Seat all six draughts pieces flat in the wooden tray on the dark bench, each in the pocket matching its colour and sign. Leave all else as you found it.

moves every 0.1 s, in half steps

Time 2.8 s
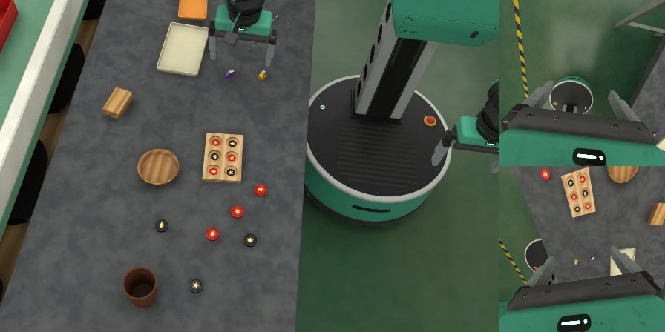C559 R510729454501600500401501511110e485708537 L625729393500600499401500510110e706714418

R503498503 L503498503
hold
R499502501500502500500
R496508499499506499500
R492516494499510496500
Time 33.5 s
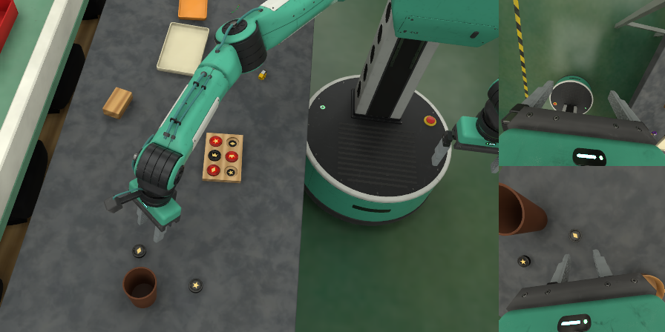C559 R463772368482597483432500573044e512725462 L625729393500600499401500510110e706714418

R475510466478500524500e497512508
R486512486484500515500
R497506497
R501502501
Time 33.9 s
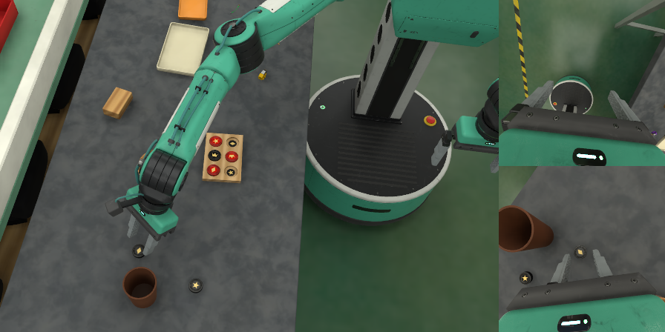C559 R459775364472592474432500573044e510727465 L624729393500600499401500510110e706714418

hold
hold
hold
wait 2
R504496504
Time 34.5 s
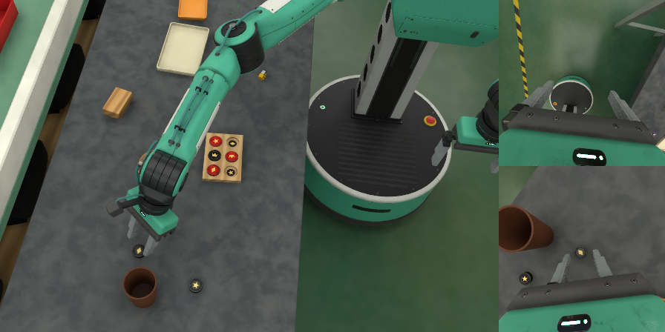C559 R459775363472592473431500573044e510727465 L625729393500600499401500510110e706714418

hold
R504496504
hold
hold
hold
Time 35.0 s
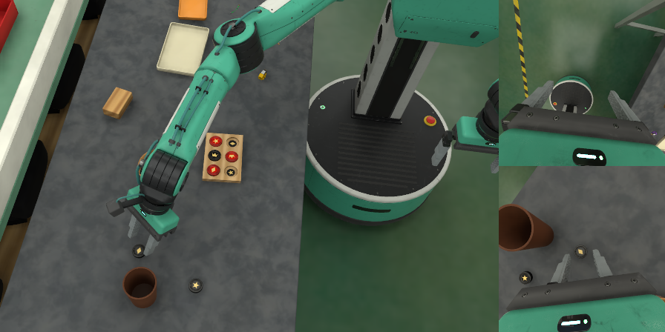C559 R459775364472592473431500573044e510727465 L625729393500600499401500510110e706714418

R500486500
R497478494
R496488490497500503500
R493502487496500507500
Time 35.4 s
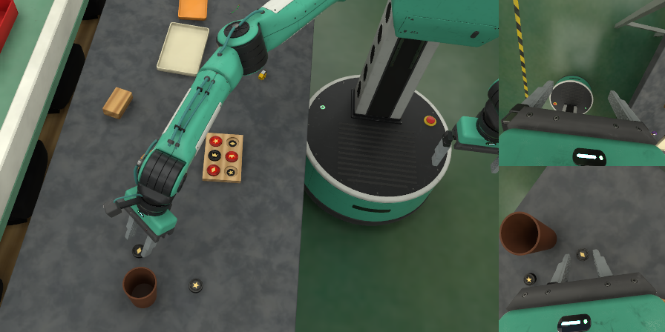C559 R458773362471592472431500573044e512725463 L625729393500600499401500510110e706714418

R493508493494500508500
R500504497493500507500
R500500503494500506500
hold
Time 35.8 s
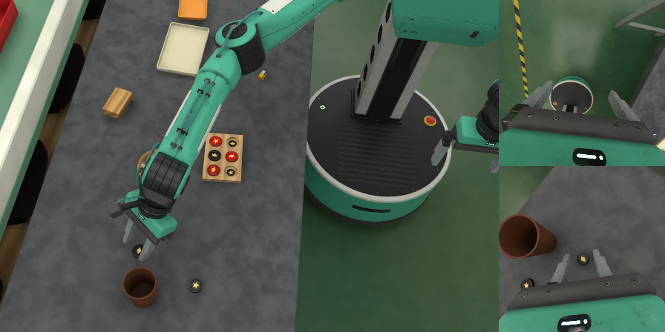C559 R456775360467589469431500573044e511727464 L624729393500600499401500510110e706714418

hold
hold
R503510503
R503522503
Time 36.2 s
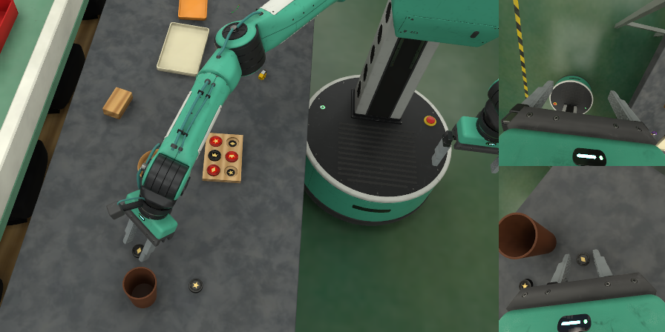C559 R457777360467589469431500573044e511728464 L625729393500600499401500510110e706714418

R503520503
R503508503
hold
hold
R501498504500500500482
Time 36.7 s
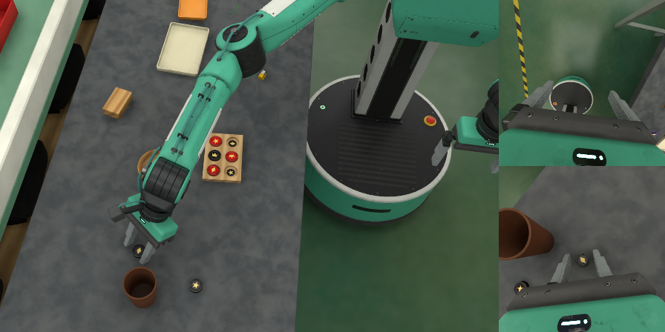C559 R457779360467589469431500573044e511729464 L625729393500600499401500510110e706714418

R501498504
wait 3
R504496504500500500495
hold
R503496503
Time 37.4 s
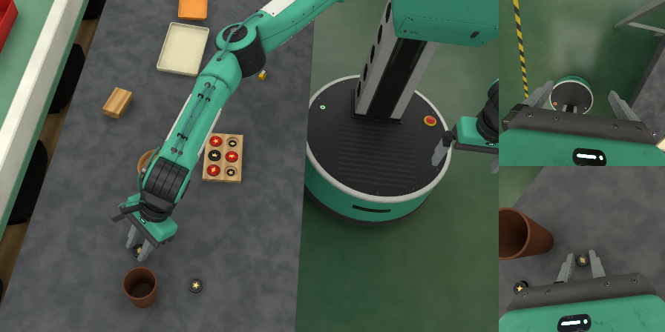C559 R457779360467589469431500573029e511729464 L625729393500600499401500510110e706714418

hold
hold
R506482506500500500492
R508468511
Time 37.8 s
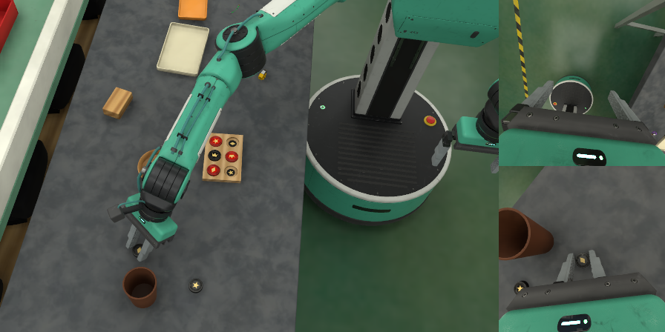C559 R457778361467589469431500573029e511729464 L625730393500600500401500510110e706714418

R519458529
R533456549
R546460570e441496583
R555468583500500500500
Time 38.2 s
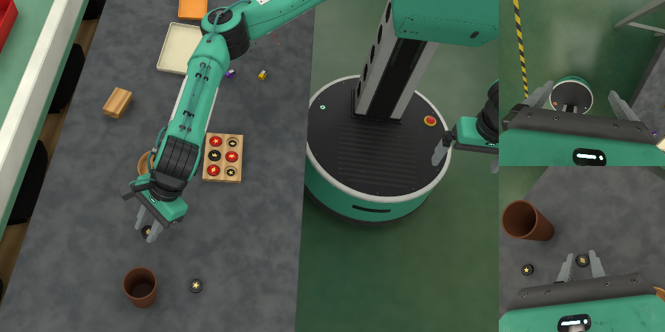C559 R461771368467589469431500573029e500728478 L625729393500600500401500510110e706714418

R561476589
R562482587
R562488587
R562492587
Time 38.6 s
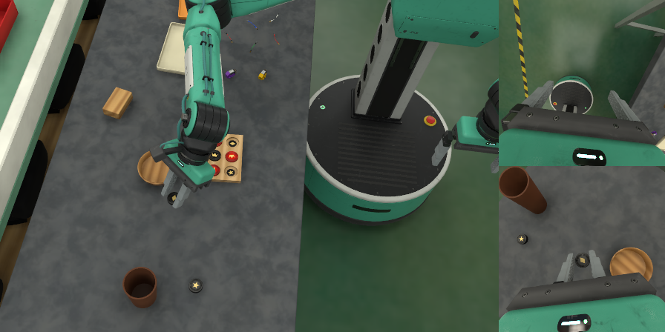C559 R476766388466589468431500573029e491727498 L625729393500600500401500510110e706714418

R562494590
R562496590
R562502590500500500500
R562506587
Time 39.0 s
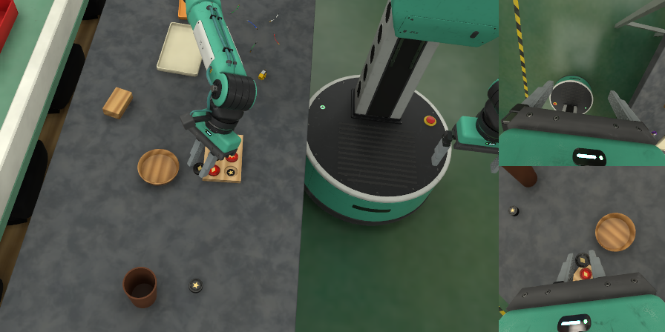C559 R489766407466589468431500573029e486724515 L625729393500600500401500510110e706714418

R562508587
R561512586
R554520579
R547524566
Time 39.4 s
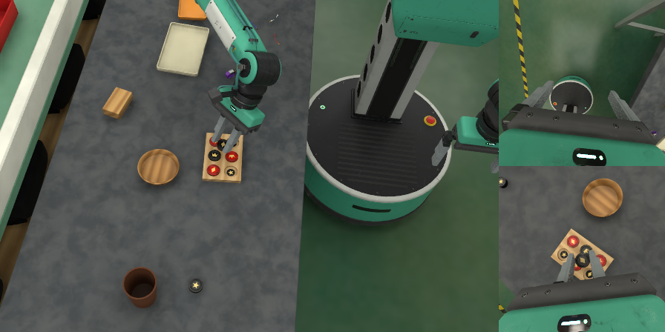C559 R500768423466589468431500573029e485720528 L625729393500600500401500510110e706714418

R535526547
R522524529
R511516514
R506508506
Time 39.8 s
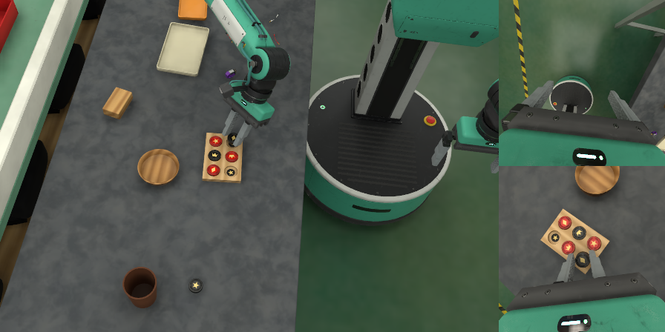C559 R507774431467589468431500573029e484718532 L625729393500600500401500510110e706714418

hold
R501500501
hold
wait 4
R500498500
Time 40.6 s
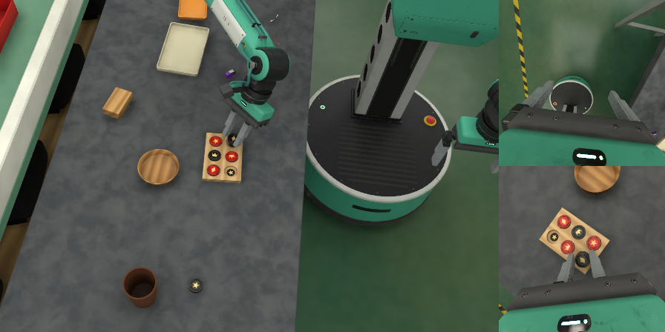C559 R507775432467589468431500573029e484718532 L625729393500600499401500510110e706714418

hold
hold
hold
R503500500
R503502500
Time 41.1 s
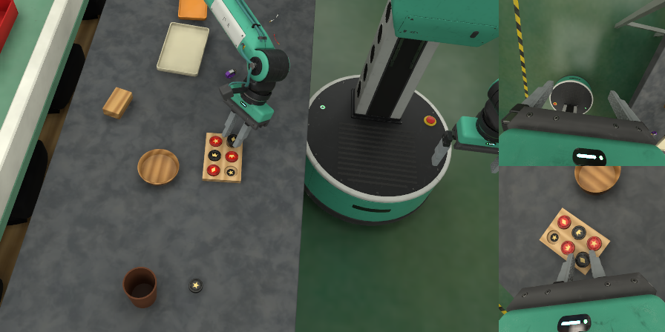C559 R506775431467589468431500573029e484718532 L625729393500600499401500510110e706714418

R501506501
R501508501
R501506501
R501502501500500500510
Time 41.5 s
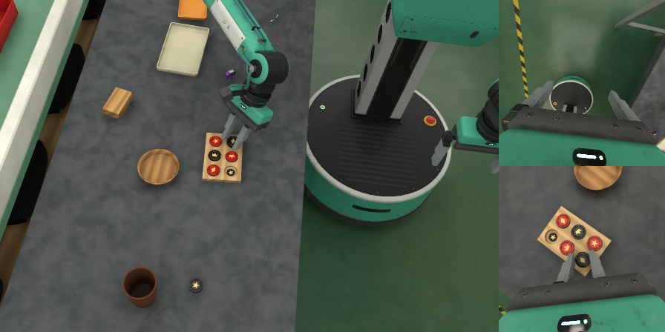C559 R506777431467589469431500573029e484719532 L625729393500600499401500510110e706714418

R501500501500500500507
hold
hold
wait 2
R501482499
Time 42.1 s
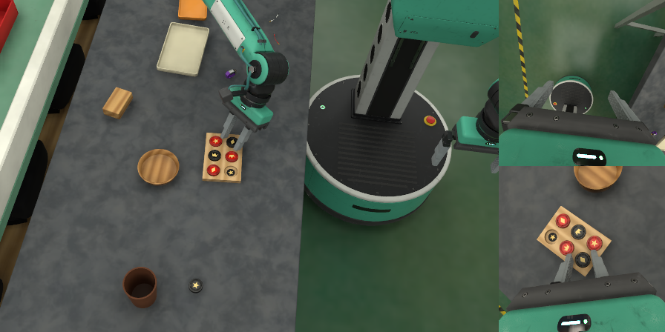C559 R506778431467589469431500573036e484719532 L625729393500600499401500510110e706714418

R500468492500500500508
R495460469
R491462445
R486468419e505524425
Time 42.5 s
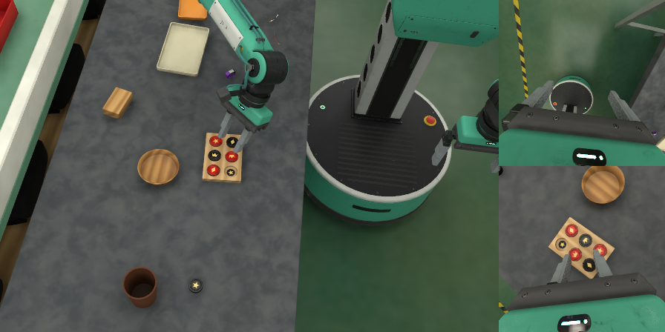C559 R505770424467589469431500573044e485721526 L625729393500600499401500510110e706714418

R483472402e511524408
R482476395e517524403
R482484395
R482488395
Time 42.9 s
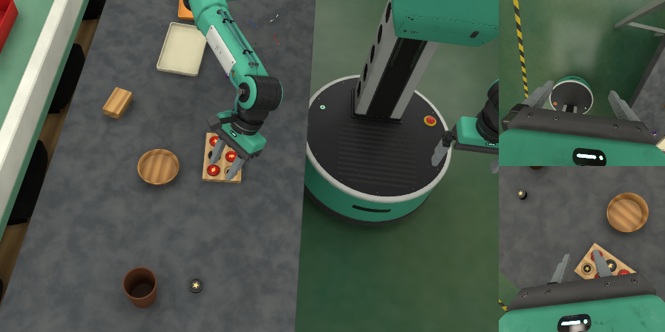C559 R500766402467589469431500573044e488726507 L625729393500600499401500510110e706714418

R480492394
R480494394
R480498394
R482500395e549502404
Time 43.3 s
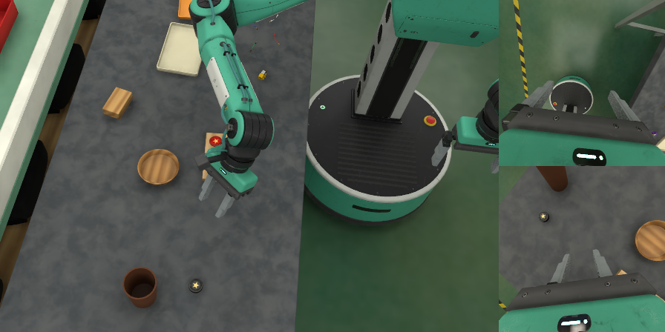C559 R496766382467589469431500573044e496730486 L625730393500600499401500510110e706714418

R480504396e555496405
R480506396
R483512397
R484518404497500500500
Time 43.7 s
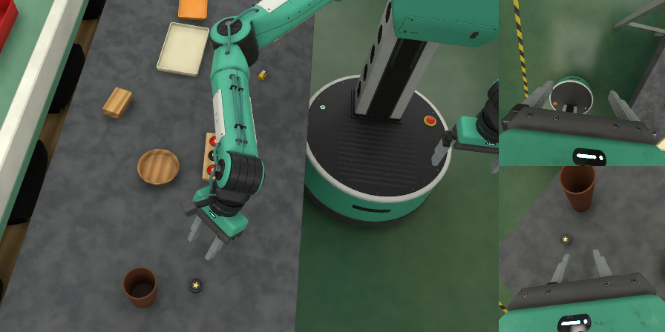C559 R491768356467589469431500573044e510729465 L625729393500600499401500510110e706714418

R486524419
R489524446499500501500
R496522470
R496514487
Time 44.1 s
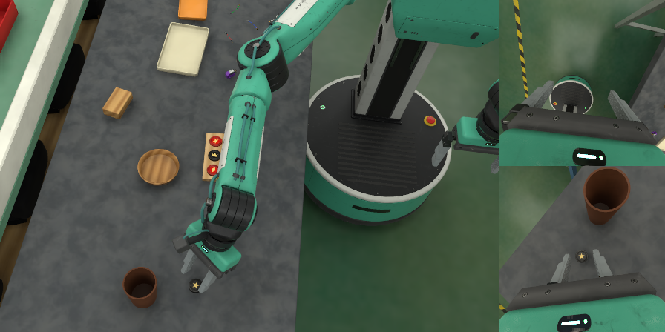C559 R488773343468590469431500573044e524727452 L625730392500600499401500510110e706714418

R499508496
hold
R503500503
hold
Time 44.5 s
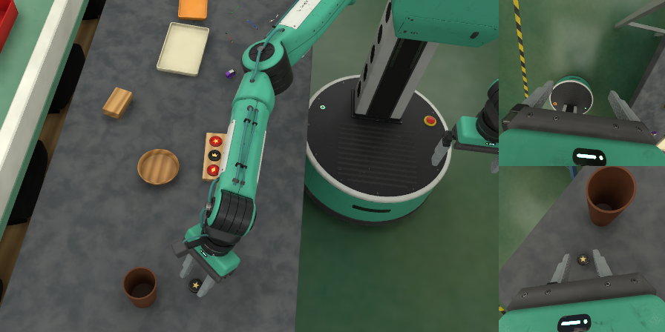C559 R488775342467589469431500573044e526728451 L625729393500600499401500510110e706714418

hold
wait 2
R503496506
hold
R503496506
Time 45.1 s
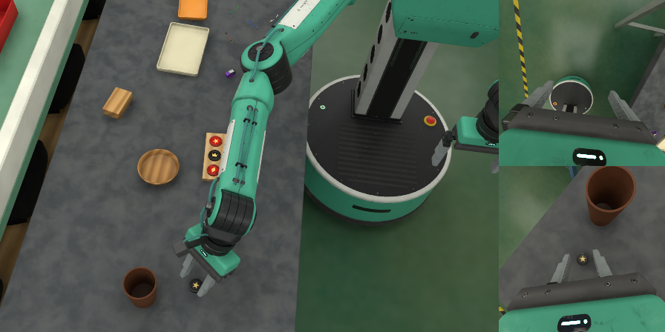C559 R488775342467589469431500573044e525728451 L625729393500600499401500510110e706714418

hold
hold
hold
R503508503
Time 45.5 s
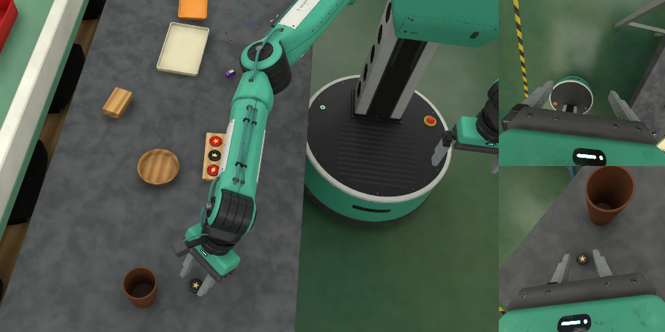C559 R488775342467589469431500573044e525728451 L625729393500600499401500510110e706714418

R501520501
R501520501
R503510503
R504502504
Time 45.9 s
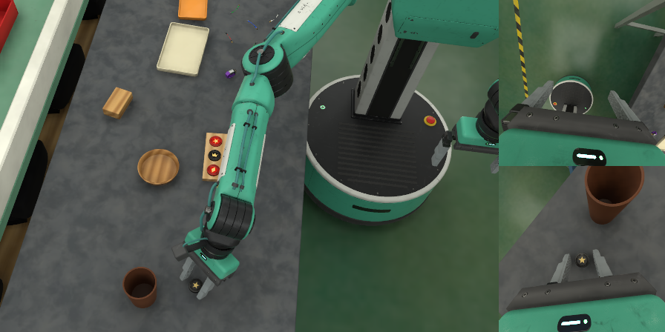C559 R488779342467589469431500573044e526730451 L625730393500600500401500510110e706714418

hold
hold
R503496503500500500482
hold
hold
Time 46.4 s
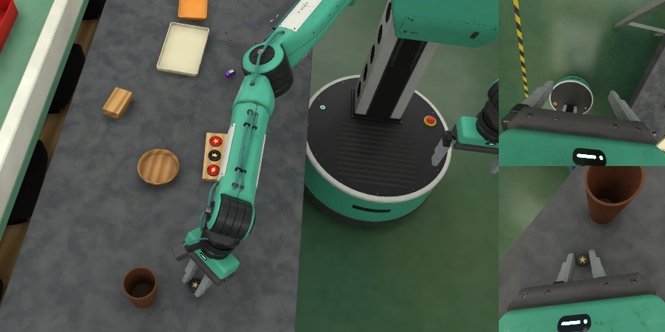C559 R488779342467589469431500573029e526730451 L625729393500600499401500510110e706714418

hold
hold
R503498506500500500496
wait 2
R503496503
hold
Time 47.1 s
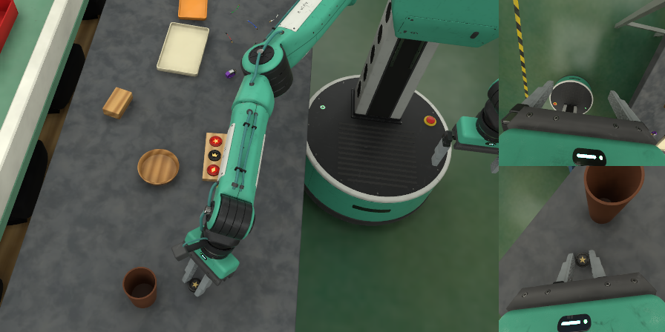C559 R488779342467589469431500573029e526730451 L625729393500600499401500510110e706714418

R503494503499500501492
R503482506
R504470513500500500500
R508458531
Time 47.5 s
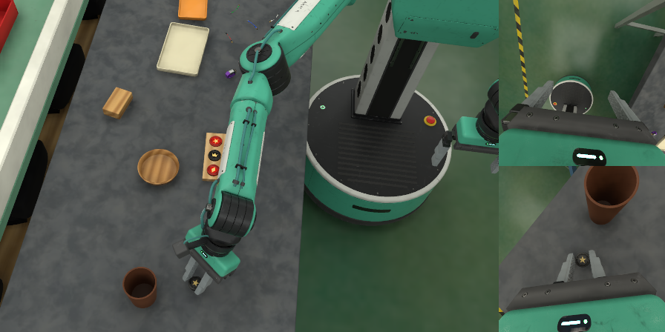C559 R488776343467589469431500573029e524729452 L625730393500600500401500510110e706714418

R513454551e443492547
R517458575
R524464591
R527476599
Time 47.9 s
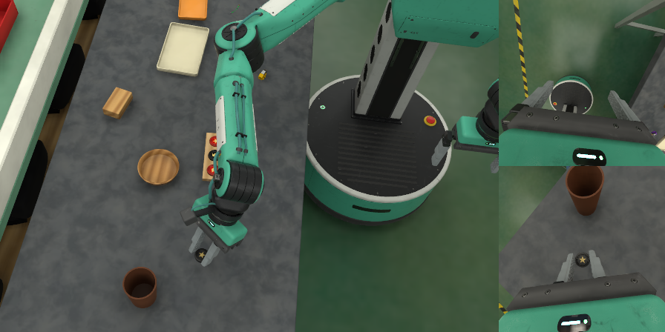C559 R492768357467589468431500573029e508729467 L625729393500600500401500510110e706714418

R527482599
R527488599
R527494599
R526498601500500500500e459494579
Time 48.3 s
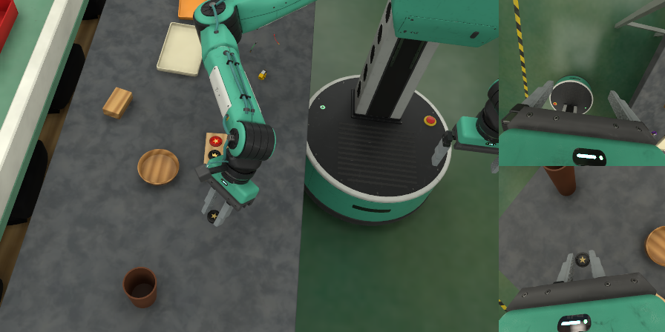C559 R497766375467589468431500573029e496730486 L625729393500600500401500510110e706714418

R526502601e464486577
R526508598
R527512597
R524520588
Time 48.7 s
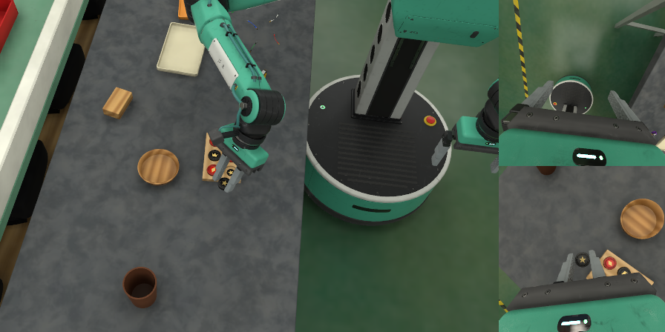C559 R503768399467589468431501572029e489727503 L625729393500600500401500510110e706714418

R519524574
R513526551
R509524530
R505518514
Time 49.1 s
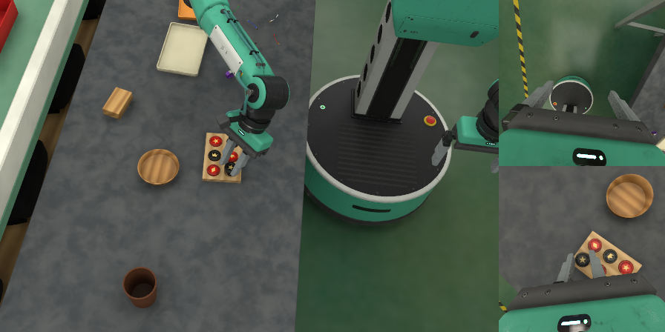C559 R505773410467589468431501573029e487726513 L625729393500600499401500510110e706714418

R504510507
R503502503
hold
hold
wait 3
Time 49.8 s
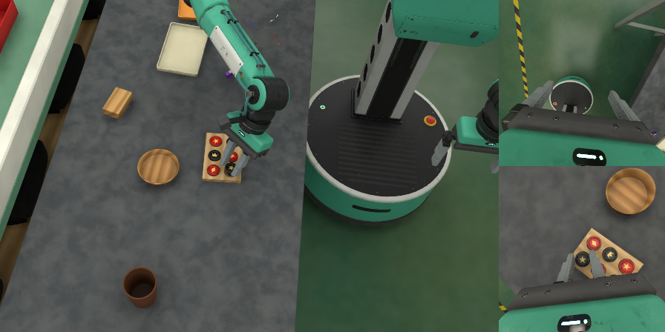C559 R506775411467589468431501573029e486726514 L625729393500600499401500510110e706714418

R501498499
hold
hold
hold
R503500503
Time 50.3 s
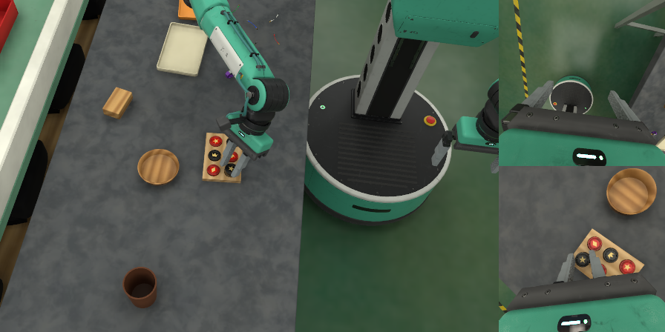C559 R506775411467589468431501572029e487727513 L625729393500600499401500510110e706714418

R503502503
R501508501
R501510501
R503506500
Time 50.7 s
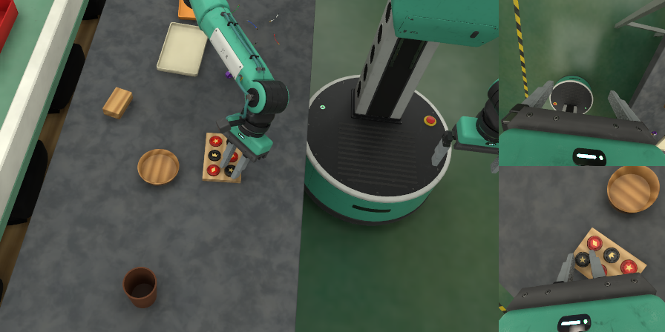C559 R506777411467589468431500573029e487727513 L625729393500600499401500510110e706714418

R503502500501500501510
R503500503501500501507
hold
R501496501
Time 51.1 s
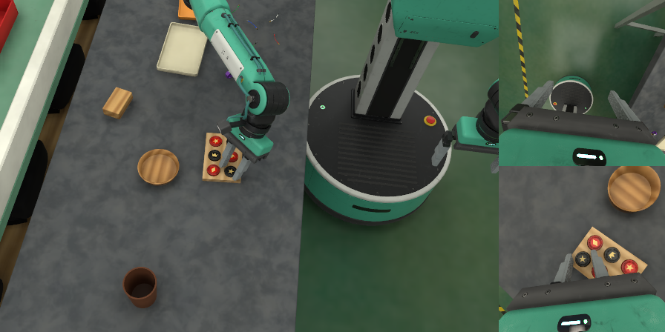C559 R506778411467589469431500573036e487727513 L625729393500600499401500510110e706714418

hold
hold
hold
R501482504
R504466507499500501540
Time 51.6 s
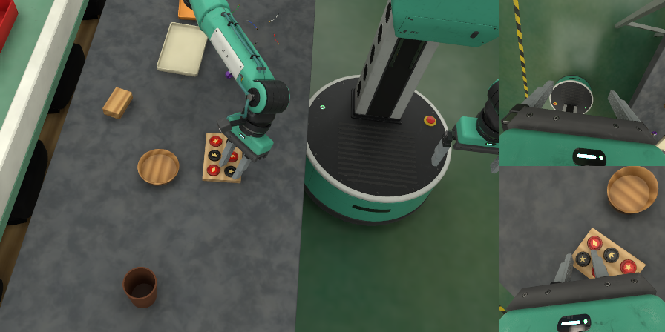C559 R506775411467589469431500573036e487727513 L625729393500600500401500510110e706714418

R511452523499500501540
R519442540500500500540
R527440563500500500540
R536446577500500500531
